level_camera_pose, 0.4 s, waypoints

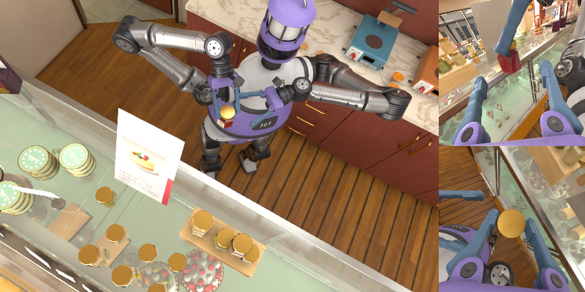R 110 863 482, 21 77 -61, -94 -1 -33, 50. L 181 906 513, -92 10 -38, -38 0 92, 100. Camera 2248, 9 92 38, 100 -10 0
R527716370521577439406499467050 L545727378408510462462500592100

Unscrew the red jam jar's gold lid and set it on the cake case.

R527716371521577439406499467040 L536728374408510462462500592091
